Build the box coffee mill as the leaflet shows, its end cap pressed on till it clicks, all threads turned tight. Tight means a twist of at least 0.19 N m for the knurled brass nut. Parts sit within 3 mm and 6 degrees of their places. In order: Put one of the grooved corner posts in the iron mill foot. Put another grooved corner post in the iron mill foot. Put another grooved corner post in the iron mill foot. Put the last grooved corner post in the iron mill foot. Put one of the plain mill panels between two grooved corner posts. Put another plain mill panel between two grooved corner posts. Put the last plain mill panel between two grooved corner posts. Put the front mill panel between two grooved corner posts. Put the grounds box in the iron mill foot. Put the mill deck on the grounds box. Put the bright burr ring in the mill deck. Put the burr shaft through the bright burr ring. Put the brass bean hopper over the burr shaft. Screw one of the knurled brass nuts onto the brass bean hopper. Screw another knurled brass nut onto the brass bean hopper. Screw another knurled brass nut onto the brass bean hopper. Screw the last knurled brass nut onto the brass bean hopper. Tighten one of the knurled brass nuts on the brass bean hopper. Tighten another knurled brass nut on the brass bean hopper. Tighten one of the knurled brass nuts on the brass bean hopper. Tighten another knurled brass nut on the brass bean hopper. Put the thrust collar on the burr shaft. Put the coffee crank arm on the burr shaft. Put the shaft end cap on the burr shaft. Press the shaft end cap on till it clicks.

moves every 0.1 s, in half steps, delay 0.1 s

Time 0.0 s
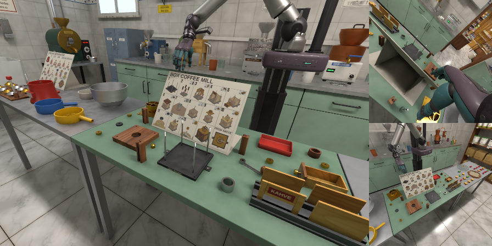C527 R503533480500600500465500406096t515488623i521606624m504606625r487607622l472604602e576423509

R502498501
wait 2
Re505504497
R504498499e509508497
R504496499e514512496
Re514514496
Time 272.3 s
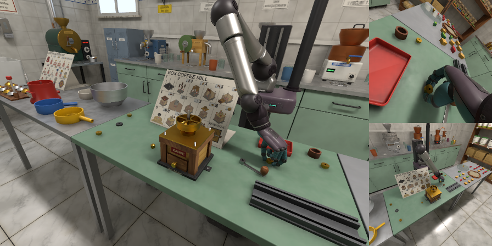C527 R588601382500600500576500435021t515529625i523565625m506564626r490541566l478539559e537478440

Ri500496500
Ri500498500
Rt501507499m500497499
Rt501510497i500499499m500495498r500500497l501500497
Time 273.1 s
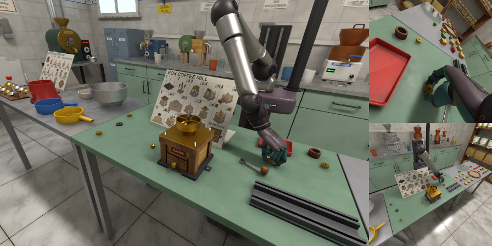C527 R588601382500600500576500435018t515531624i524564625m507564626r490540563l479539556e537478440

Rr500500497l500500498
Rr500500497l500501498
Rt501508498l500501498
Rl501499500
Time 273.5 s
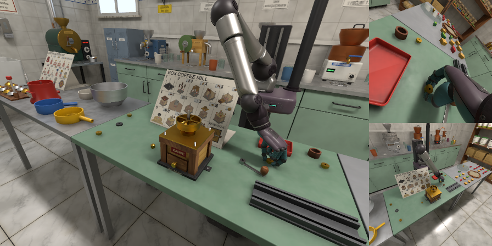C527 R588601382500600500576500435018t515530624i523564625m506563625r490540559l479540554e537478440

Rl501499500
hold
Rl501499500
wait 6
R499482502
R499466502
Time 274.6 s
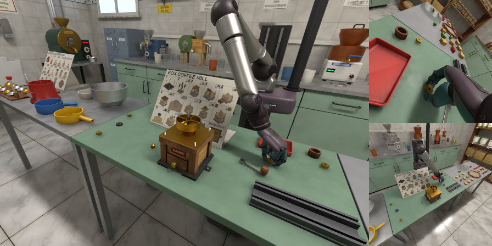C527 R588601382500600500576500435018t516531624i523564625m506563625r491540559l480538554e537477440

R494452500e537450516
R488450498500498500500e541450517
R475452494e540454519
R461452490500498500500
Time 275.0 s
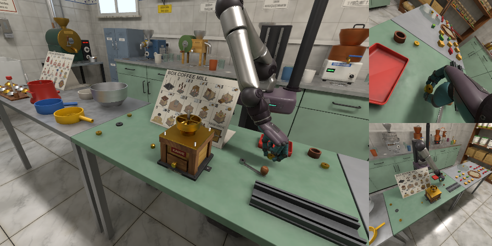C527 R586594382500600500576500435018t516531624i523564625m506563625r491540559l480538554e543469443

R440444485500498500500
R420434481500496500500
R398426476500496500500
R386422474500494500500
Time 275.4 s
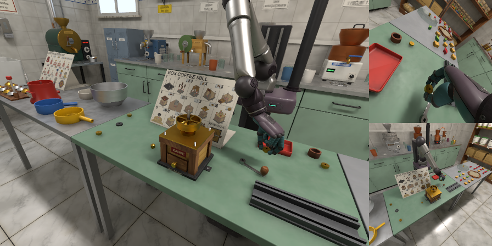C527 R575584379500600499577500436018t516531624i523564625m506563625r491540559l480538554e549462449

R378420474
R376422475500494500500
R373424476
R373426478498496499500
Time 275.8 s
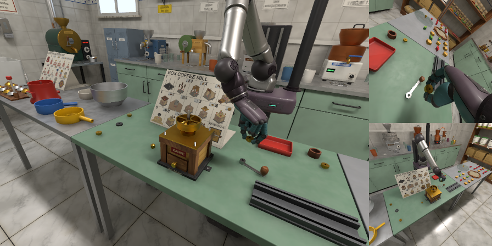C527 R554570374500600499579499439018t516531624i523564625m506563625r491540559l480538554e550461452

R371428482500496500500
R368432485500494500500
R366438491500494500500
R363446496
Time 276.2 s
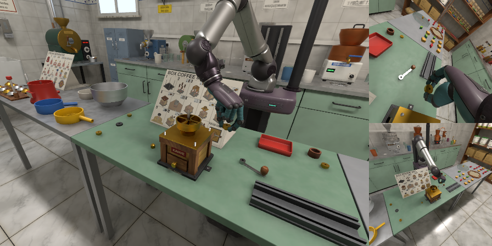C527 R531558371501600499581499441018t516531624i523564625m506563625r491540559l480538554e545465451

R360456504500496500500
R360468510500496500500
R371488517499496502500
R386506520499496502500
